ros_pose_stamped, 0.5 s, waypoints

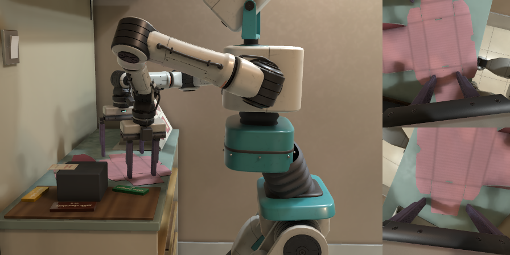R 507 -218 21, 2 -3 -100, 89 46 0, 128. L 388 10 15, 8 -15 -99, -89 -46 0, 63. Base. Camera 104 1290 412, 10 -98 -19, -99 -10 1
right_pose: {position: {x: 0.5068, y: -0.2182, z: 0.0209}, orientation: {x: 0.519, y: 0.855, z: -0.009, w: 0.016}}
right_gripper: {position: 0.1280}
left_pose: {position: {x: 0.3880, y: 0.0103, z: 0.0154}, orientation: {x: 0.852, y: -0.517, z: 0.073, w: 0.044}}
left_gripper: {position: 0.0634}
base: {forward: 0.0000, left: 0.0000, turn_left: 0.000}

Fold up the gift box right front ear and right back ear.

right_pose: {position: {x: 0.5053, y: -0.2139, z: 0.0074}, orientation: {x: 0.519, y: 0.855, z: -0.008, w: 0.015}}
left_pose: {position: {x: 0.3888, y: 0.0108, z: 0.0054}, orientation: {x: 0.852, y: -0.517, z: 0.074, w: 0.043}}
left_gripper: {position: 0.0635}
